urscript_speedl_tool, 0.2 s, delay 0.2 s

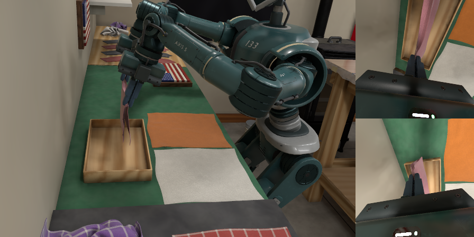R -137 356 1023, -32 95 -5, 93 32 16, 3. L -103 357 837, -33 94 -6, 93 34 16, 3. Base. Camera 535, 3 43 90, 100 -8 0

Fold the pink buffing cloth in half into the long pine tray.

speedl(in_tool([-0.079, -0.080, 0.065, 0.13, -0.01, 0.01]), a=5) # right
rq_move(253) # right
speedl(in_tool([-0.080, -0.080, 0.068, 0.13, -0.03, -0.03]), a=5) # left
rq_move(253) # left
set_base([0.000, 0.000, 0.00])
